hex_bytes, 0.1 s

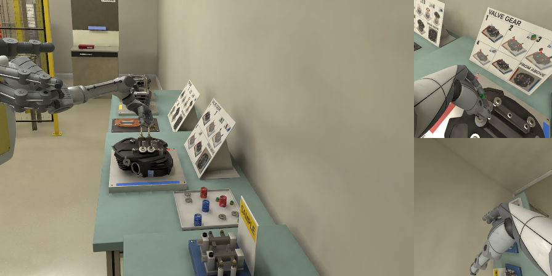R -237 117 612, 91 5 41, 36 40 -84, 104, tips 9 -10 133, 25 112 135, 7 113 135, -11 113 131. L -242 610 1763, 37 75 -55, -49 -35 -80, 3, tips 17 -37 122, 18 -65 124, 7 -47 75, -11 -44 66. Base. Camera 790, 2 35 94, 100 -5 0

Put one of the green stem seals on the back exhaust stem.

8008008008008008000008008008008008008008008008008008008007ED80383A800800800FF58077BF7EB80D83A7E08017FA7E78007FA7EE800800800
